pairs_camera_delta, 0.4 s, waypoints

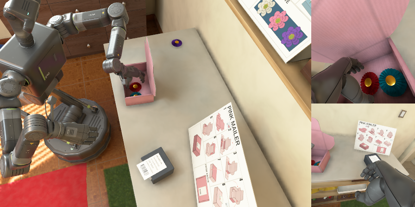R -282 109 936, 9 13 99, 98 17 -11, 41, tips 15 19 124, 21 75 125, 4 75 125, -13 75 122, -27 77 109. L -117 -114 1285, -1 53 85, -88 40 -26, 78, tips 15 0 124, 21 -93 126, 3 -93 125, -12 -94 122, -28 -94 107. Base. Camera 1878, 1 -53 -85

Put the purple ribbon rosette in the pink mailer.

R: position x=+0 y=+0 z=+0 grip=+1 thumb thumb_x=+0 thumb_y=+0 thumb_z=+0 index index_x=+0 index_y=+0 index_z=+0 middle middle_x=+0 middle_y=+0 middle_z=+0 ring ring_x=+0 ring_y=+0 ring_z=+0 | L: position x=-5 y=-64 z=-61 rotation rx=+0.1 ry=+0.9 rz=+1.5 grip=+3 thumb thumb_x=+0 thumb_y=+1 thumb_z=+0 index index_x=+0 index_y=-2 index_z=+0 middle middle_x=+1 middle_y=-2 middle_z=+0 ring ring_x=+0 ring_y=+0 ring_z=+0 little little_x=+0 little_y=-2 little_z=-1 | base forward=+0 left=+0 turn_left=+0.0
